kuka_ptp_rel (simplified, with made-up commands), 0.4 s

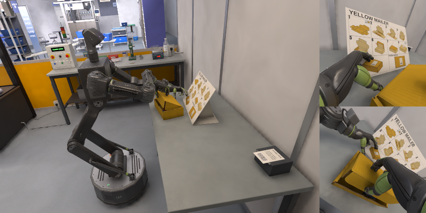R joints 71 13 -82 104 34 -94 75, 477 30 913, 4 -8 -100, 99 13 3, 62, tips 14 6 124, 24 83 125, 6 83 124, -10 41 60, -22 40 54. L joints 41 17 -28 51 104 -44 -31, 644 82 851, 5 -82 -56, -92 18 -34, 90, tips 15 6 125, 24 -99 125, 6 -99 125, -10 -40 66, -22 -39 60. Torso joints 415. Base. Camera 286 -1303 1530, 11 88 -47, 98 -16 -8

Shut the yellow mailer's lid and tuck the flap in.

R: PTP_REL {A1 -2.68, A2 1.69, A3 -6.55, A4 5.82, A5 -12.83, A6 0.61, A7 7.53}
R: GRIP(47.6)
R: SET_thumb({thumb_x 0.8, thumb_y 4.3, thumb_z -0.1})
R: SET_index({index_x 0.0, index_y -2.3, index_z -0.1})
R: SET_middle({middle_x -0.1, middle_y -1.9, middle_z -1.0})
R: SET_ring({ring_x -0.8, ring_y 0.9, ring_z -0.5})
L: PTP_REL {A1 -0.02, A2 -0.03, A3 0.03, A4 -0.07, A5 0.03, A6 -0.01, A7 -0.11}
